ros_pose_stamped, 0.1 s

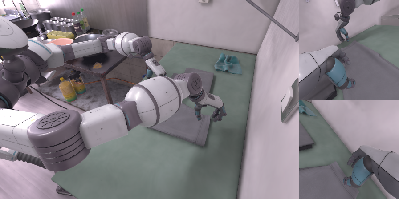R 1012 -69 95, 2 0 -100, 100 5 2, 49, tips 21 24 153, 30 93 155, 6 93 155. L 773 146 104, -4 -20 -98, -81 57 -8, 58, tips 21 -19 153, 30 -97 154, 5 -97 154. Base. Camera 785 -590 697, -6 73 -68, 100 3 -5
right_pose: {position: {x: 1.0119, y: -0.0691, z: 0.0953}, orientation: {x: 0.690, y: 0.724, z: 0.006, w: 0.009}}
right_gripper: {position: 0.0486}
right_thumb: {thumb_x: 0.0213, thumb_y: 0.0237, thumb_z: 0.1530}
right_index: {index_x: 0.0300, index_y: 0.0926, index_z: 0.1545}
right_middle: {middle_x: 0.0055, middle_y: 0.0927, middle_z: 0.1546}
left_pose: {position: {x: 0.7728, y: 0.1460, z: 0.1036}, orientation: {x: 0.455, y: -0.885, z: 0.079, w: 0.064}}
left_gripper: {position: 0.0579}
left_thumb: {thumb_x: 0.0212, thumb_y: -0.0189, thumb_z: 0.1530}
left_index: {index_x: 0.0303, index_y: -0.0969, index_z: 0.1544}
left_middle: {middle_x: 0.0053, middle_y: -0.0974, middle_z: 0.1545}
base: {forward: 0.0000, left: 0.0000, turn_left: 0.000}

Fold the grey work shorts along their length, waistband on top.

right_pose: {position: {x: 1.0062, y: -0.0850, z: 0.0937}, orientation: {x: 0.721, y: 0.692, z: 0.025, w: -0.006}}
right_gripper: {position: 0.0549}
right_thumb: {thumb_x: 0.0214, thumb_y: 0.0213, thumb_z: 0.1531}
right_index: {index_x: 0.0300, index_y: 0.0950, index_z: 0.1545}
right_middle: {middle_x: 0.0055, middle_y: 0.0952, middle_z: 0.1546}
left_pose: {position: {x: 0.7951, y: 0.1500, z: 0.1034}, orientation: {x: 0.463, y: -0.881, z: 0.076, w: 0.065}}
left_gripper: {position: 0.0594}
left_thumb: {thumb_x: 0.0213, thumb_y: -0.0188, thumb_z: 0.1530}
left_index: {index_x: 0.0303, index_y: -0.0975, index_z: 0.1544}
left_middle: {middle_x: 0.0053, middle_y: -0.0972, middle_z: 0.1538}
base: {forward: 0.0000, left: 0.0001, turn_left: 0.000}
